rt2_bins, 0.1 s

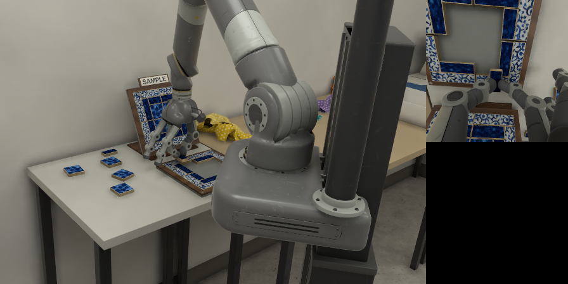R 363 -453 860, 0 0 -100, 62 78 0, 2, tips 0 -13 176, 30 106 170, 0 12 178, -30 106 170. Base. Camera 53 917 1482, 14 -91 -39, -98 -17 6

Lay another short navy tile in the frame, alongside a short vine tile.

0 109 120 128 128 128 126 255 128 128 128 128 128 128 128 128 128 128 128 128 128 128 128
